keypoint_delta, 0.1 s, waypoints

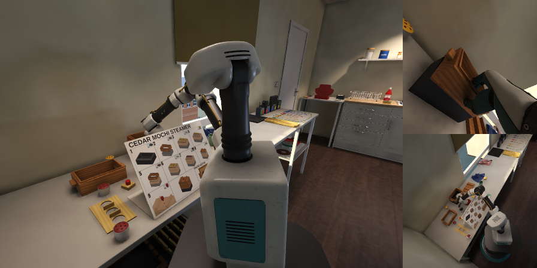R -289 422 1015, 0 81 59, -65 -45 61, 8, tips 15 36 124, 23 57 125, 8 59 125, -10 43 56, -22 41 51. Base. Camera 1399, 0 34 94, 100 -1 0

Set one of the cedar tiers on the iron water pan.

R495498507503502496512511488t502521492i499492497m498484492r500500500l500500500 B500500500
